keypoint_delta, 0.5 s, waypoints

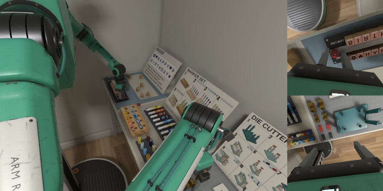R 135 473 264, 0 100 0, 34 0 -94, 110. L -162 705 960, -1 100 -1, 9 1 100, 35. Base. Camera 740, 1 59 81, 100 -1 0

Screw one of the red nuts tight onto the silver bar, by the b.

R501501500 L503501499448499476552501527 B500500500
